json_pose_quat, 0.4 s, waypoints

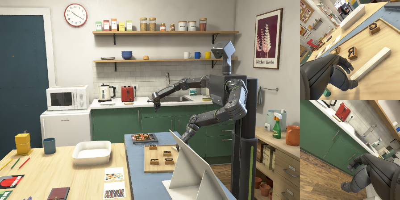R 454 -682 93, -4 -13 -99, -25 -96 14, 38, tips 13 14 104, 20 64 105, 5 64 105, -9 34 55, -18 33 50. L 454 257 35, -1 0 -100, -95 -30 0, 26, tips 13 -20 105, 20 -59 105, 5 -58 105, -8 -33 55, -18 -33 50. Base. Camera 877 1715 610, -15 -98 -16, -99 15 -1
{"right": {"position": [0.454, -0.682, 0.093], "rotation": [0.069, 0.989, -0.129, -0.011], "gripper": 0.038, "thumb": [0.013, 0.014, 0.104], "index": [0.020, 0.064, 0.105], "middle": [0.005, 0.064, 0.105], "ring": [-0.009, 0.034, 0.055], "little": [-0.018, 0.033, 0.050]}, "left": {"position": [0.454, 0.257, 0.035], "rotation": [0.000, 0.805, -0.593, -0.003], "gripper": 0.026, "thumb": [0.013, -0.020, 0.105], "index": [0.020, -0.059, 0.105], "middle": [0.005, -0.058, 0.105], "ring": [-0.008, -0.033, 0.055], "little": [-0.018, -0.033, 0.050]}, "base": [0.000, 0.000, 0.000]}

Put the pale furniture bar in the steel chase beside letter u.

{"right": {"position": [0.455, -0.682, 0.093], "thumb": [0.013, 0.013, 0.105]}, "left": {"position": [0.453, 0.257, 0.024], "rotation": [0.000, 0.805, -0.593, -0.002], "thumb": [0.013, -0.020, 0.104], "middle": [0.005, -0.059, 0.105], "little": [-0.018, -0.033, 0.049]}}
